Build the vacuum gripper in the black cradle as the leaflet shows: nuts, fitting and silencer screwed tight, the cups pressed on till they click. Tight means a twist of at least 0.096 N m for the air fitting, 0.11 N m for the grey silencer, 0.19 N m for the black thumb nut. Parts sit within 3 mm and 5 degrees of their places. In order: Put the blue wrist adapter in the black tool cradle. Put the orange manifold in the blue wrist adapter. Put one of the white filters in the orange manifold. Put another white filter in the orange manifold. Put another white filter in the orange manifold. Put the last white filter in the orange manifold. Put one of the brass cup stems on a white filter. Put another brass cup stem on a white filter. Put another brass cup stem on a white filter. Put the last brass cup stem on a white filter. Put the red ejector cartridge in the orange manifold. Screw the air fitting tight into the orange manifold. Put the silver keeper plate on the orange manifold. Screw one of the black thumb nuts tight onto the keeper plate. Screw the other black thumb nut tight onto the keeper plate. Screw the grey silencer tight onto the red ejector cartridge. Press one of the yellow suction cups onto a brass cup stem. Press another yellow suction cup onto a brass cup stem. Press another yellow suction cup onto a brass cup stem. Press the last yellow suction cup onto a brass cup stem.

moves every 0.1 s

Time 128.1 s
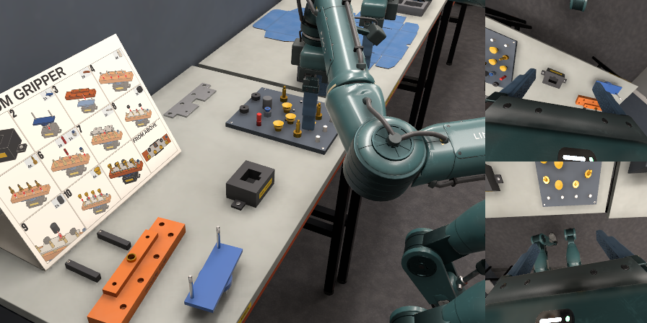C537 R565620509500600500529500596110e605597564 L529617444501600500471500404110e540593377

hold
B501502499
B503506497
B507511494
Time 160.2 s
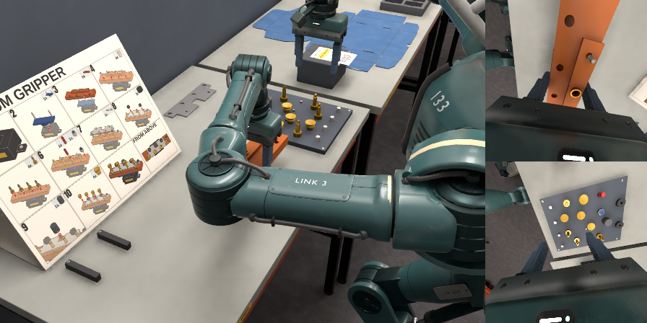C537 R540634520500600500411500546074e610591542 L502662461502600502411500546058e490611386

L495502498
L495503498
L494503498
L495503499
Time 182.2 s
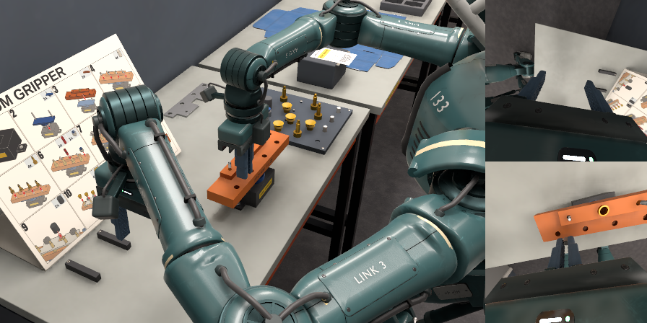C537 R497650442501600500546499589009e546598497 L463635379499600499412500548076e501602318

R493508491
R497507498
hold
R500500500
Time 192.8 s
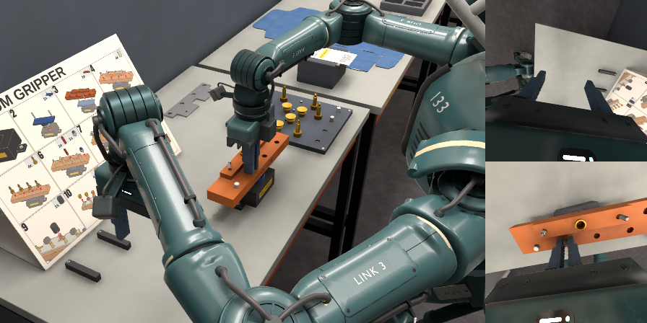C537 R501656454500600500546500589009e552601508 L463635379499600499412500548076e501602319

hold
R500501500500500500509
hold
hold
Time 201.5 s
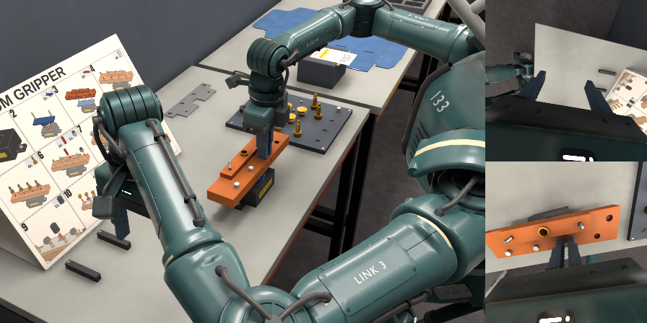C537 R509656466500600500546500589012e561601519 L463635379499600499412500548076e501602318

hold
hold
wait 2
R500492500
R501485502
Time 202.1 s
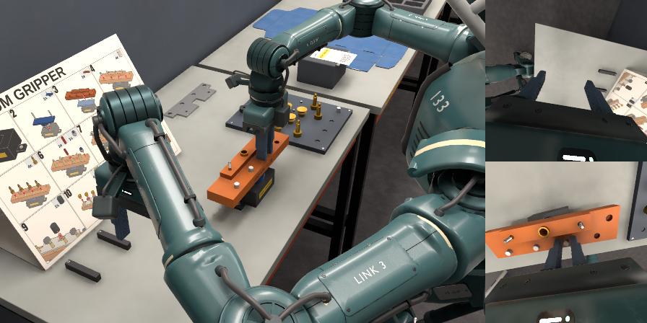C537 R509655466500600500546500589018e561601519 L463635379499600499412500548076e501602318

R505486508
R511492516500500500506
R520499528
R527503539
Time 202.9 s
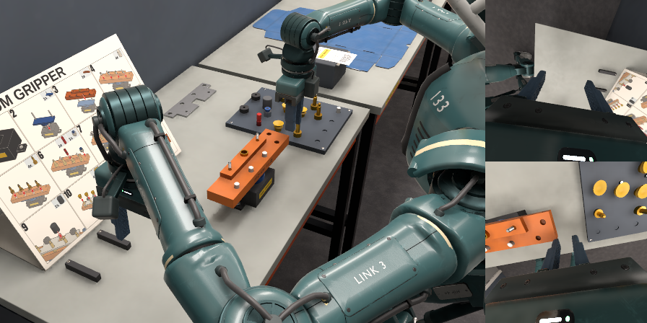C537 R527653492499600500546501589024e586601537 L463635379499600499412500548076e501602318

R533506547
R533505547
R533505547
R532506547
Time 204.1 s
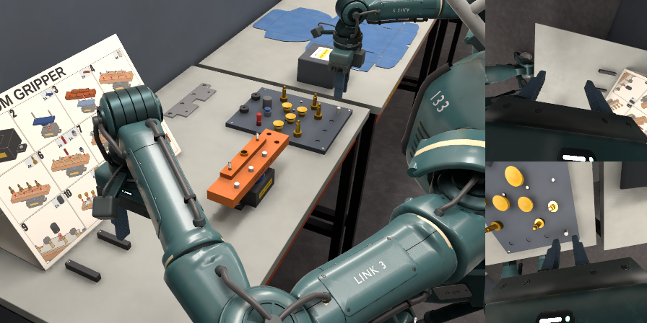C537 R560660538500600500546500589024e634604541 L463635379499600499412500548076e501602318

hold
hold
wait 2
R500506499
R500513499
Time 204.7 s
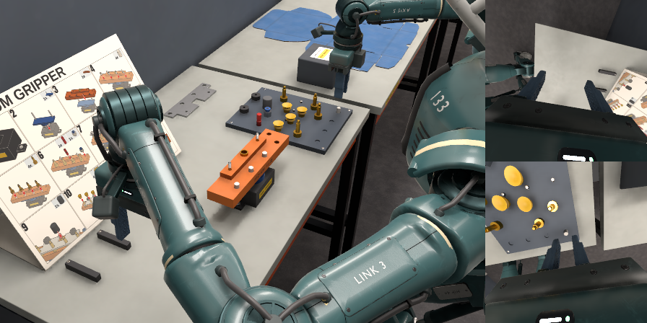C537 R560661537500600500546500589024e634604541 L463635379499600499412500548076e501602318

R500522499
R500526500
R500522500
R500514500
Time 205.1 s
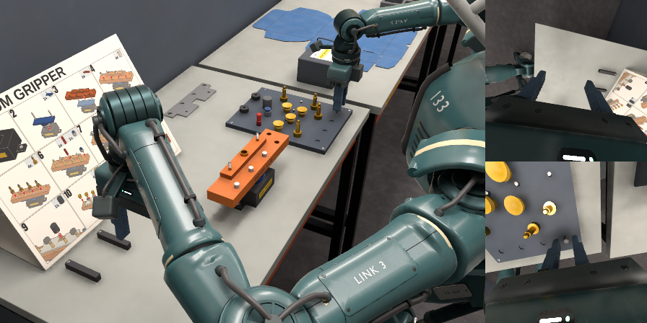C537 R560670537500600500546500589024e633605542 L463635379499600499412500548076e501602318

R500506500
hold
hold
R500500500500500500483
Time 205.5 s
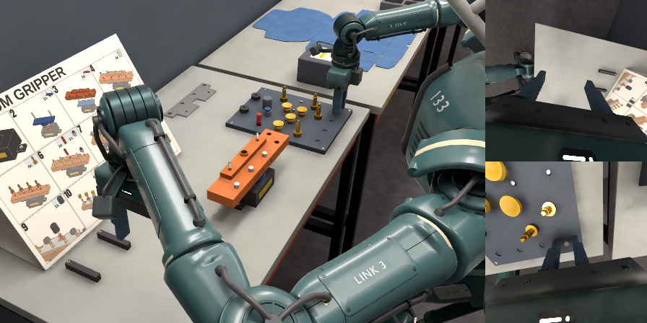C537 R560672537500600500546500589024e633606542 L463635379499600499412500548076e501602318

hold
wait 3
R500500500500500500497
hold
hold
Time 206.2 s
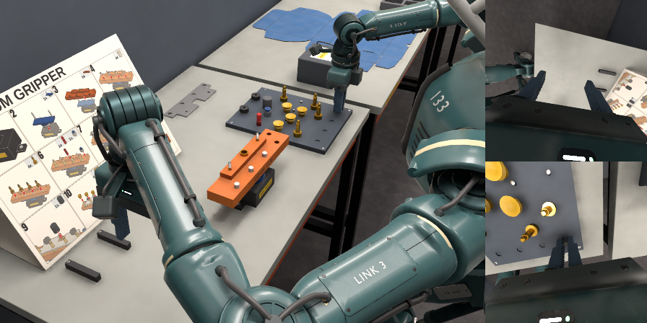C537 R560672537500600500546500589009e633606542 L463635379499600499412500548076e501602318

R500492500
R498485498
R492481489
R483482478
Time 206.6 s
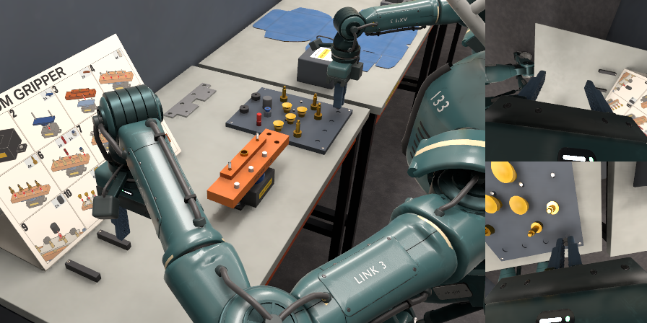C537 R558667536500600500546500589009e632605542 L463635379499600499412500548076e501602318

R475483467
R470485460e461495505
R468487456e456495503
R468487456e454493499
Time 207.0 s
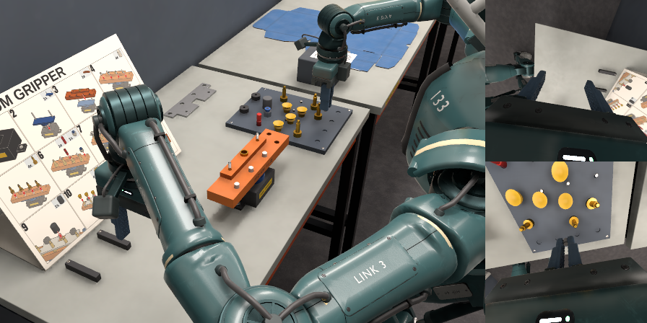C537 R546660520500600500546500589009e617604543 L463635379499600499412500548076e501602318

R468487457
R468487457
R468488457
R468488457
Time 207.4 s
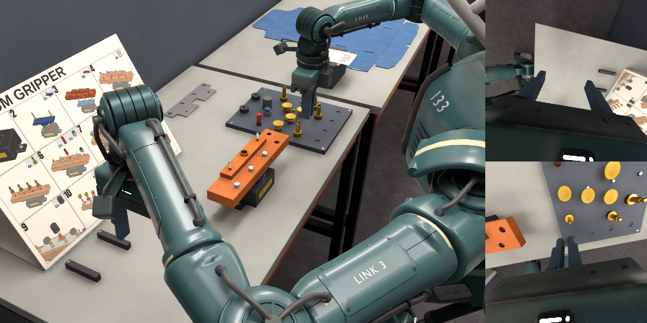C537 R533655502500600500546500589009e597601541 L463635379499600499412500548076e501602319

R468488456
R469489457
R472492462
R477496469
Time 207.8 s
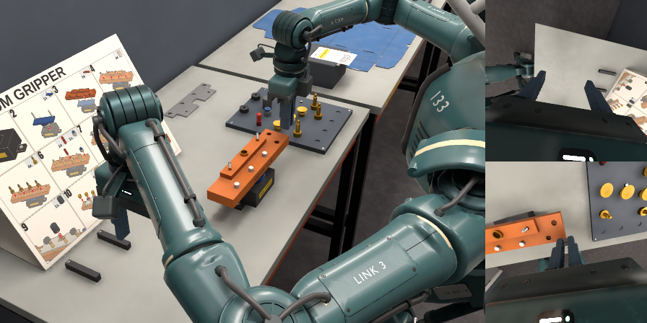C537 R520650485500600500546500589009e577599532 L463635379499600499412500548076e501602319

R485502480
R493507490
R498506497
hold
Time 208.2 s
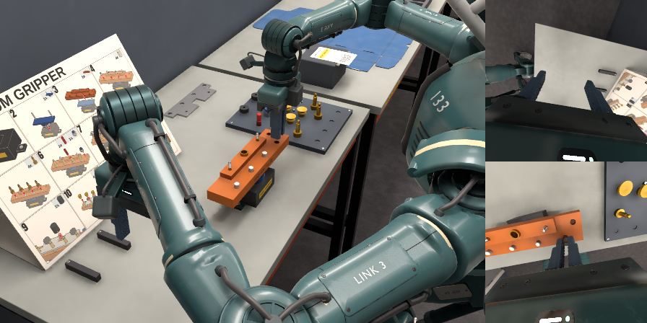C537 R516652479500600500546500589009e571600528 L463635379499600499412500548076e501602319

hold
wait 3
R500501500
hold
hold
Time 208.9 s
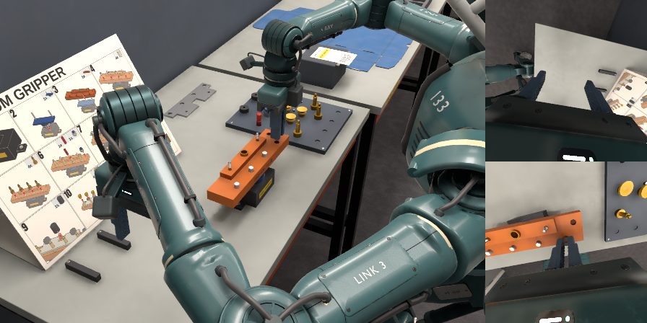C537 R516652479500600500546500589009e571600529 L463635379499600499412500548076e501602318

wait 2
R500502500e499497499
R500504499
R500504499
R500505500
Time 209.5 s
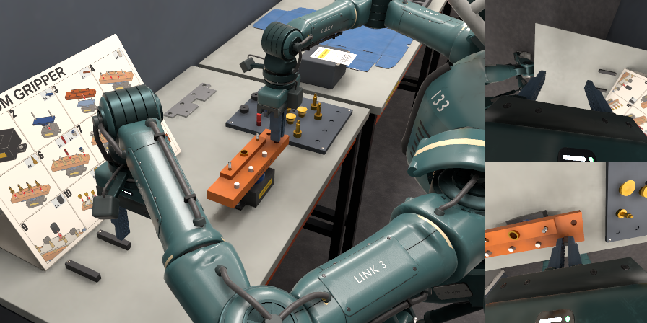C537 R516653479500600500546500589009e571600528 L463635379499600499412500548076e501602318

R500505500
R500506500
R500505500
R500504500
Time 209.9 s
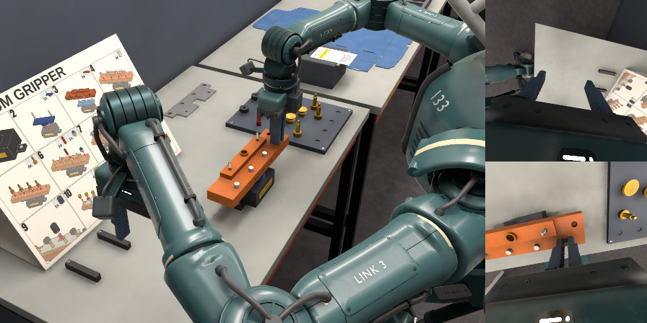C537 R516656479500600500546500589009e571601528 L463635379499600499412500548076e501602318

hold
hold
R500501500500500500509
hold
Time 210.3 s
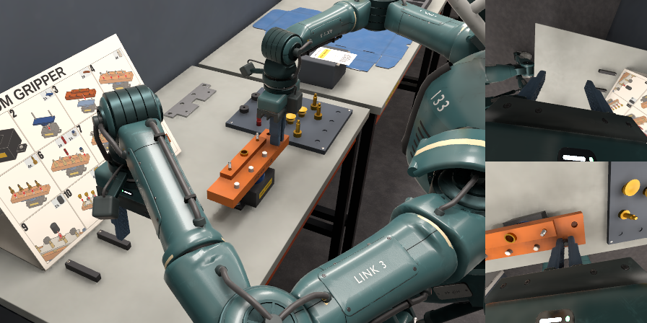C537 R516656479500600500546500589014e571601528 L463635379499600499412500548076e501602318

hold
hold
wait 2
R500493500
R501487501
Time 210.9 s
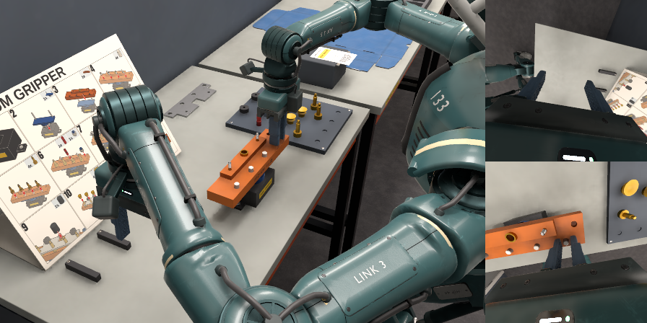C537 R516654479500600500546500589018e571601529 L463635379499600499412500548076e501602318

R502486506
R505492512500500500505
R511499525
R517505537
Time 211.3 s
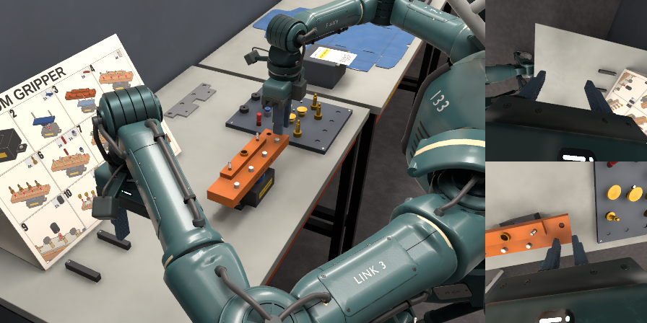C537 R519652486500600500546500589023e576599531 L463635379499600499412500548076e501602318

R521510545
R522512547
R521512544
R518511537
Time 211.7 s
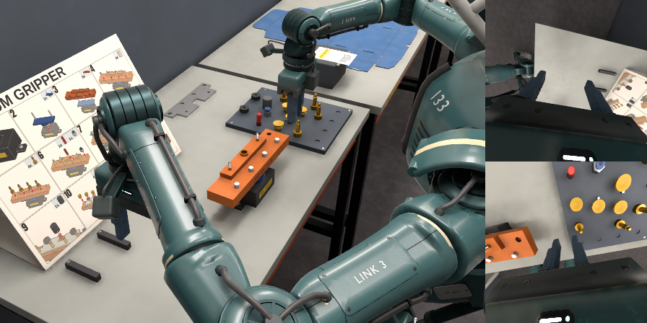C537 R528657505500600500546500589023e592602539 L463635379499600499412500548076e501602318

R512510525
R506509514
R502506506
hold
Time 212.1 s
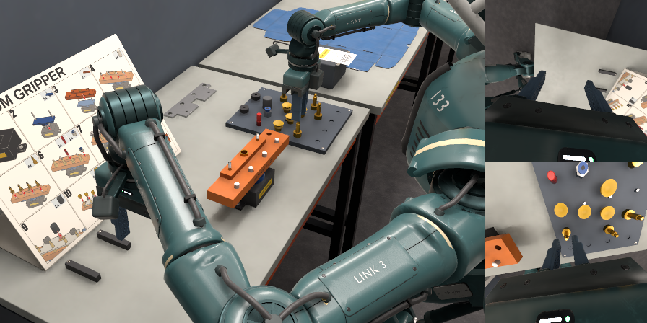C537 R531660510500600500546500589023e599604541 L463635379499600499412500548076e501602318

hold
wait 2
R501505500
R501510500
R501517500
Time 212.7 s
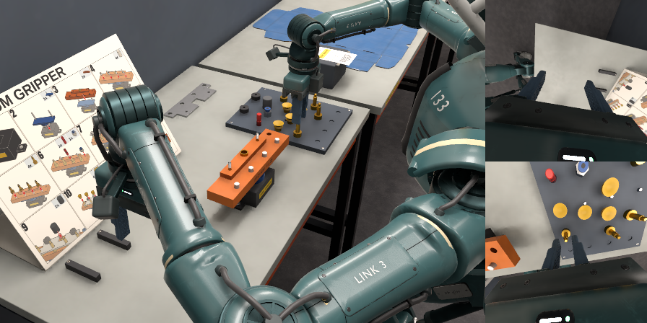C537 R531662510500600500546500589023e599605541 L463635379499600499412500548076e501602318

R500521500
R500518500e500504500
R500512500e500502500
Re500501500
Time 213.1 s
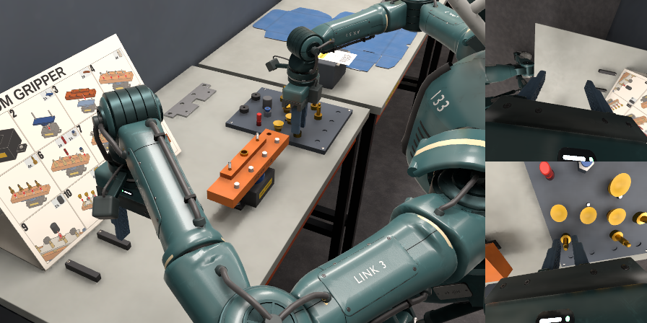C537 R531669510500600500546500589023e598607541 L463635379499600499412500548076e501602318

R500502500
hold
R500500500500500500477
hold
hold
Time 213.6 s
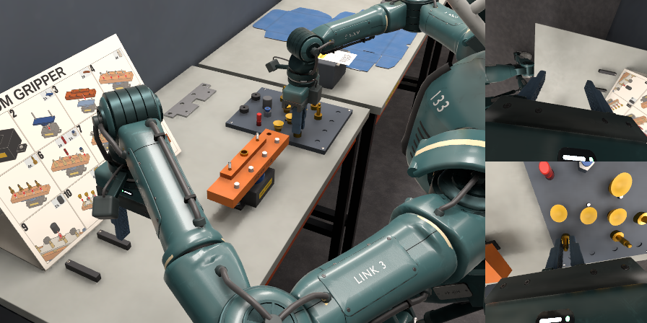C537 R531669510500600500546500589010e598607541 L463635379499600499412500548076e501602318

hold
hold
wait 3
R500493500
R499485498
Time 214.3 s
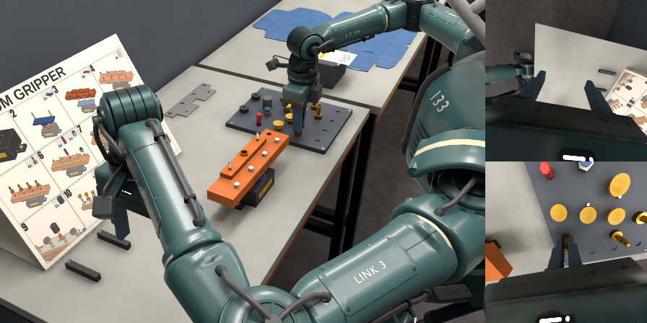C537 R531667510500600500546500589009e599607541 L463635379499600499412500548076e501602318

R494477489
R488473478
R483472468
R481473462
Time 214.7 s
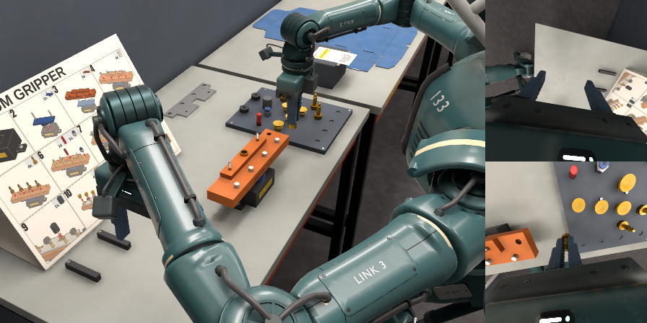C537 R526656500500600500546500589009e591603539 L463635379499600499412500548076e501602318

R480475459e462485483
R478477458
R477483457
R477489455
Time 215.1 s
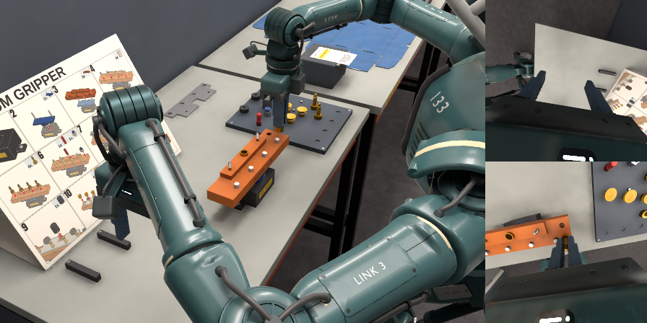C537 R516648483500600500546500589009e576598531 L463635379499600499412500548076e501602319

R476493453
R476495453
R476497453
R476498453
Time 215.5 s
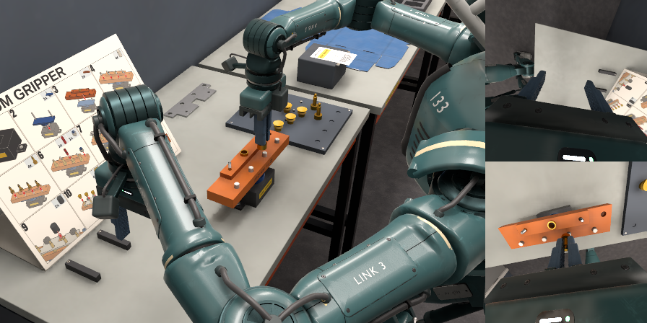C537 R506646463501600500546500589009e560596518 L463635379499600499412500548076e501602319

R476499453
R477500455
R480501460
R483503467
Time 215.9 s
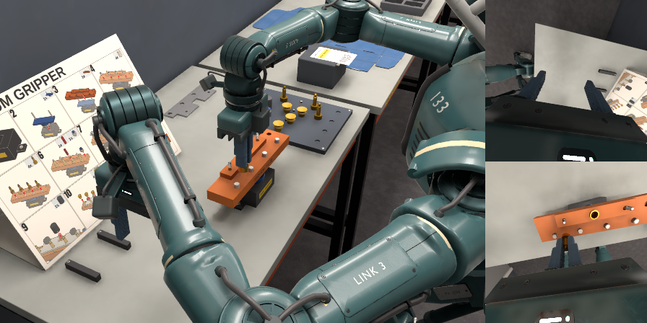C537 R497646445500600500546500589009e548596501 L463635379499600499412500548076e501602319

R489506479
R495508490
R499506498
hold
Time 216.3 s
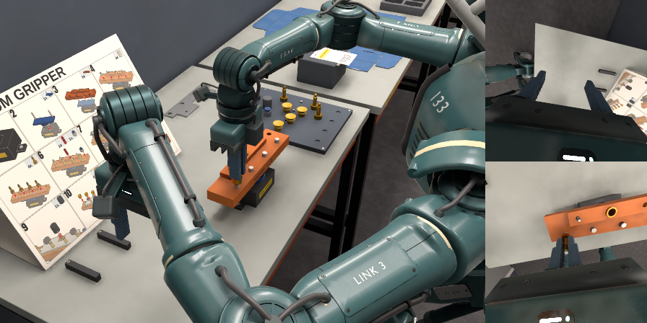C537 R495649441500600500546500589009e545597495 L463635379499600499412500548076e501602319

hold
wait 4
R499500500
R499501500
R499503500
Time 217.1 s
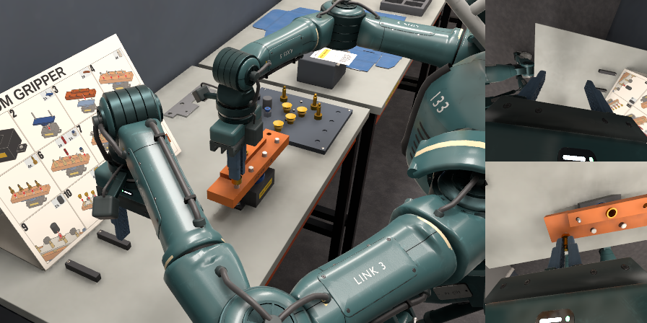C537 R494649441500600500546500589009e545597495 L463635379499600499412500548076e501602319

R499504501
R500505501
R500505500
R500506500
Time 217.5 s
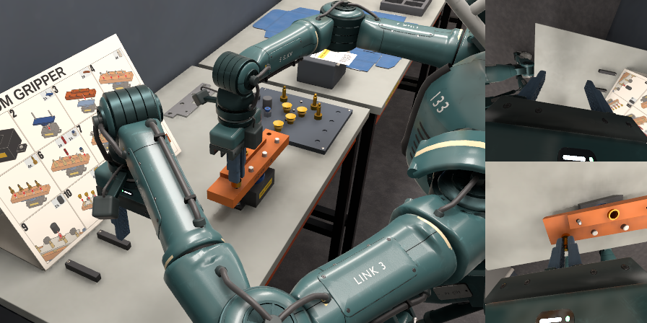C537 R494651441500600500546500589009e545598495 L463635379499600499412500548076e501602319

R500506500
R500504500
hold
hold
R500502500500500500515
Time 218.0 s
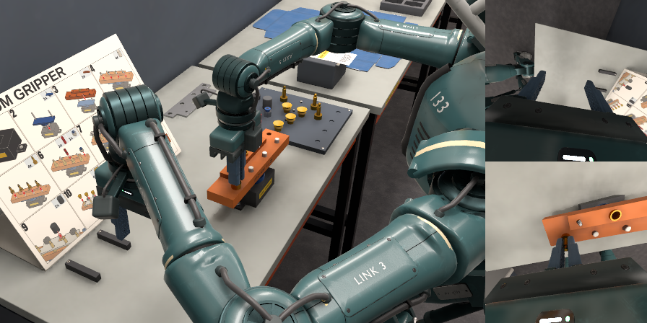C537 R494652441500600500546500589009e545599495 L463635379499600499412500548076e501602319

R500502500500500500509
hold
hold
hold
hold
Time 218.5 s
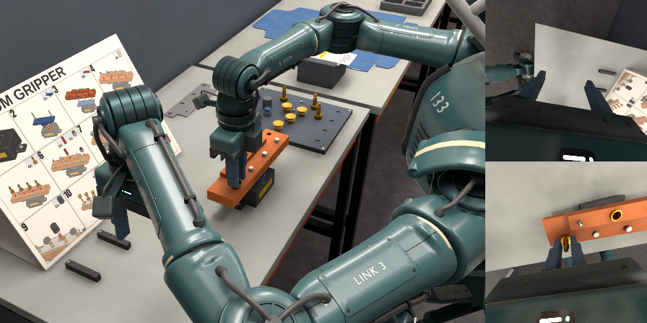C537 R494653441500600500546500589018e545599495 L463635379499600499412500548076e501602319

R500491500
R501483500
R502476502
R504475507500500500506
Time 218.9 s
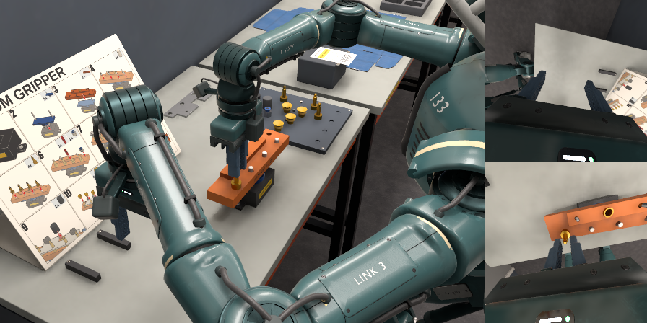C537 R495645442500600500546500589018e546596496 L463635379499600499412500548076e501602319

R509484518
R516497529
R522505540
R526508546e528503544
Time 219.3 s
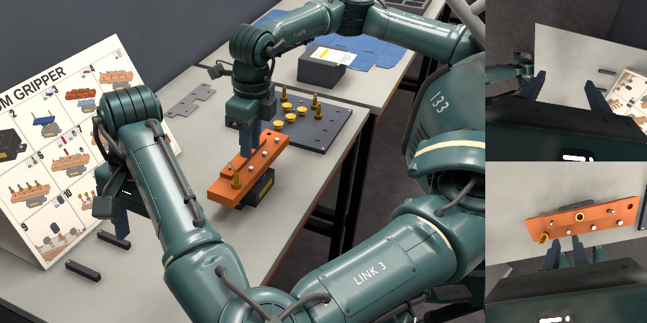C537 R502644455499600500546500589024e552595507 L463635379499600499412500548076e501602319

R527509548e532503543
R528510549e535503540
R528510549e537507537
R527509548e539508534
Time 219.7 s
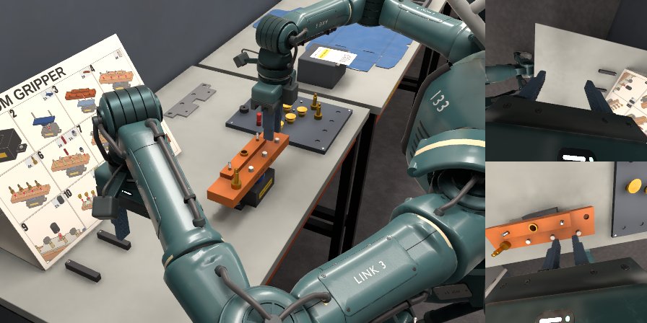C537 R514648475499600500546500589024e567597524 L463635379499600499412500548076e501602318

R527509548e542506531
R527509549
R527509549
R528509548
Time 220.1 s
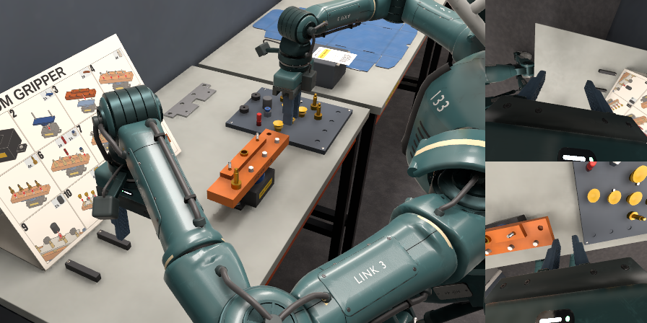C537 R526652496499600500546501589024e585600536 L463635379499600499412500548076e501602318

R528509548
R527509549
R527509549
R527509547
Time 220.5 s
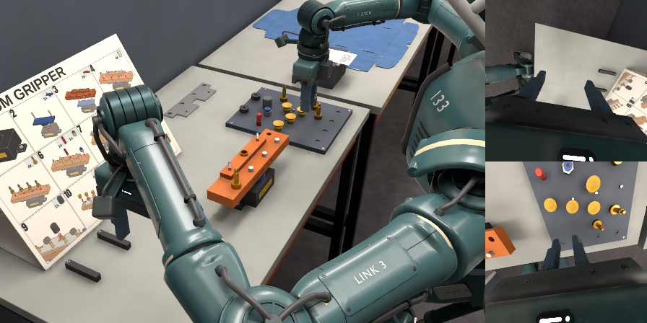C537 R537656516500600500546501589024e605602542 L463635379499600499412500548076e501602318

R525508544
R521508538
R514508526
R508508514
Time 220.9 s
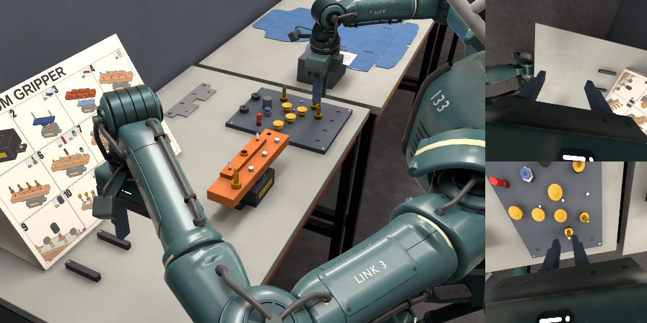C537 R545659529499600500546501589024e618604543 L463635379499600499412500548076e501602318

R504505505
hold
R500500500
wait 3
R499505500
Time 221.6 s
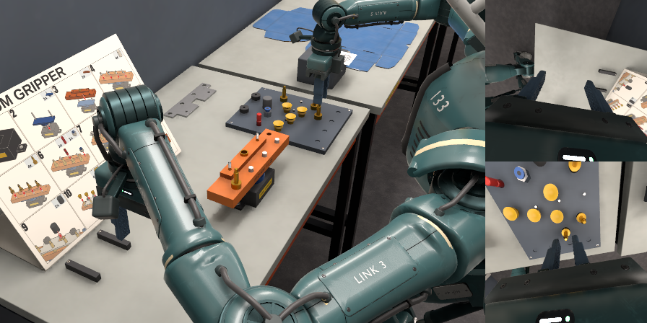C537 R546660530500600500546500589024e619604543 L463635379499600499412500548076e501602318

R499510500
R500517500e498502500
R500521500e499502500
R500518500
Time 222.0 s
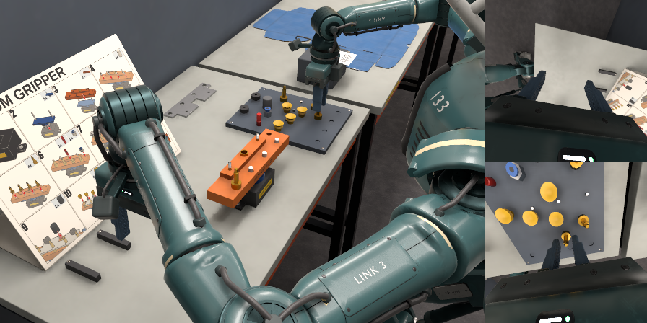C537 R545666530500600500546500589024e619605543 L463635379499600499412500548076e501602318

R500512500
hold
hold
R500500500
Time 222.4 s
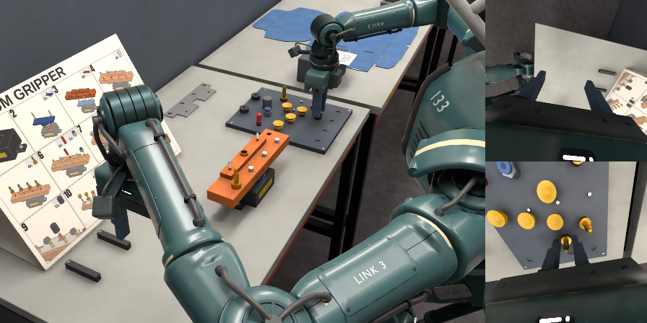C537 R545669530500600500546500589024e618606543 L463635379499600499412500548076e501602318

R500500500500500500477
hold
hold
hold
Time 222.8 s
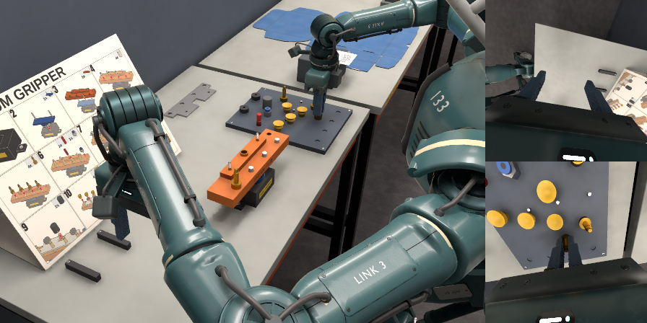C537 R545669530500600500546500589009e618606543 L463635379499600499412500548076e501602318

hold
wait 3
R500492499
R498483497
R492479487
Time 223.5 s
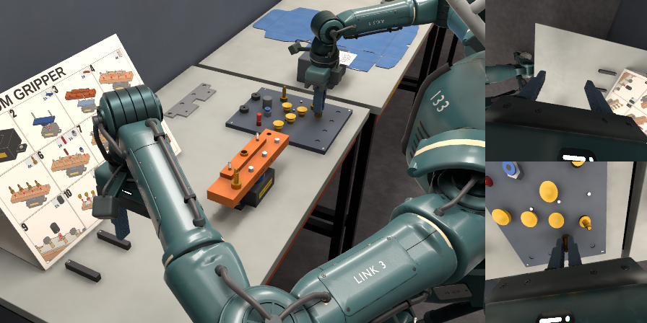C537 R545666530500600500546500589009e618605543 L463635379499600499412500548076e501602318

R485480474
R478482462
R474483455
R473483453e457492493
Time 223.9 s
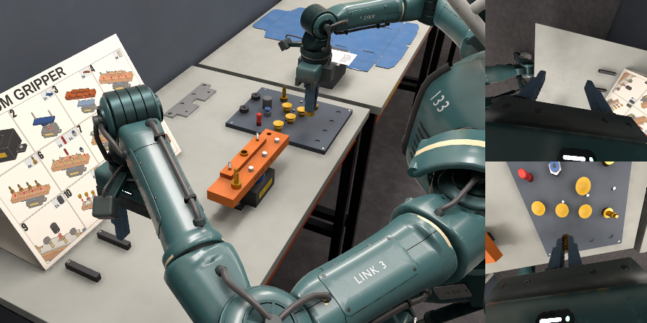C537 R537658516500600500546500589009e606604543 L463635379499600499412500548076e501602318

R473483452e455490490
R473484452e455489487
R473484452e454491483
R473485453
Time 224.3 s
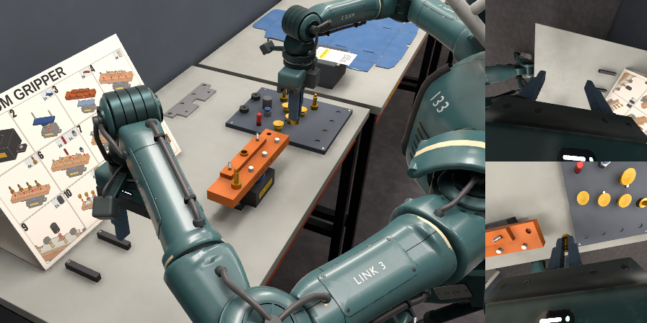C537 R525651496500600500546500589009e587599537 L463635379499600499412500548076e501602319

R472486452
R472490451
R472494451
R472497451
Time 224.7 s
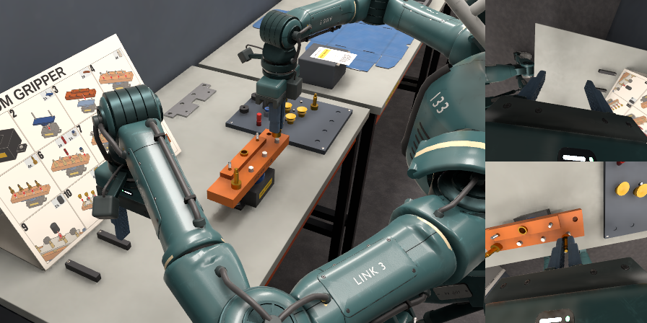C537 R514647475500600500546500589009e568597526 L463635379499600499412500548076e501602319

R472497451
R475498456
R479500463
R487504476
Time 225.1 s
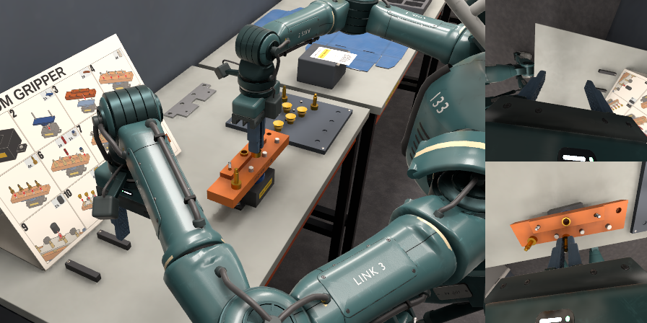C537 R503646457500600500546500589009e554596511 L463635379499600499412500548076e501602319

R493508488
R498507497
hold
R500500500
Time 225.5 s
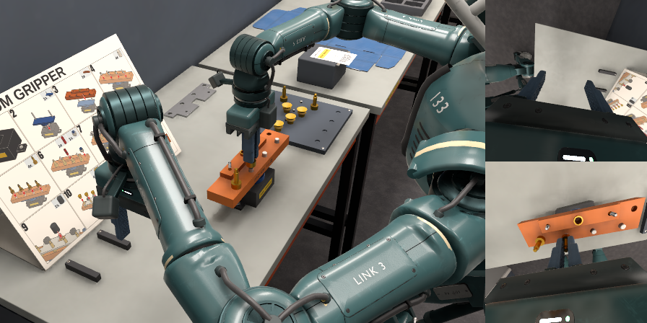C537 R501649454500600500546500589009e552598508 L463635379499600499412500548076e501602319

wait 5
R500502500
R500504500
R500505500
R500505500
